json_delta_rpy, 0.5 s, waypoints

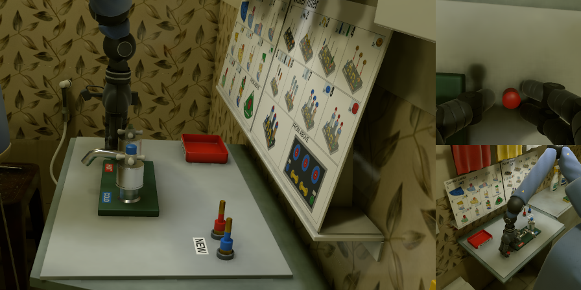R 438 160 32, -2 4 -100, -29 96 4, 29, tips 0 -27 176, 15 25 178, -15 25 178. Camera 816 -1072 510, -9 94 -33, 99 13 10

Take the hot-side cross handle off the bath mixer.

{"arm": {"position": {"x": -0.5, "y": -0.4, "z": 30.1}, "thumb": {"thumb_x": 0.0, "thumb_y": -0.9, "thumb_z": 0.2}, "index": {"index_x": 0.0, "index_y": 0.3, "index_z": 0.0}, "middle": {"middle_x": 0.0, "middle_y": 0.4, "middle_z": 0.1}}}
